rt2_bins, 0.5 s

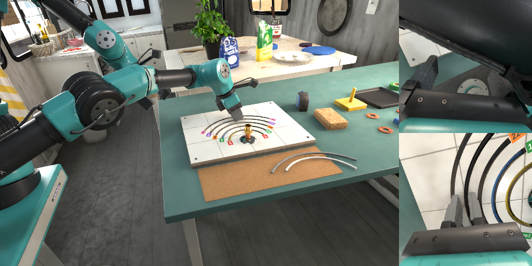R 841 156 921, 39 -2 -92, -5 -100 0, 16. L 565 146 1048, 51 -46 -73, -56 -82 12, 94. Camera 572 -525 1327, 14 83 -54, 97 -23 -10

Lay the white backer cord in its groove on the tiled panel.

0 130 93 189 125 111 116 211 103 190 128 128 128 128 0
